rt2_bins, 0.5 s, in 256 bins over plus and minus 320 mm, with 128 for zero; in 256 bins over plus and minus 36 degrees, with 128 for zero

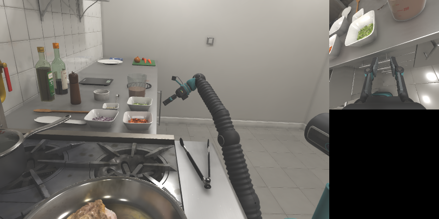R 459 -486 17, 80 18 -58, -7 -92 -39, 32. Camera 527 666 436, -5 -93 -37, -100 3 6

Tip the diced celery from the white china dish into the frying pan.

0 128 128 149 128 128 128 171
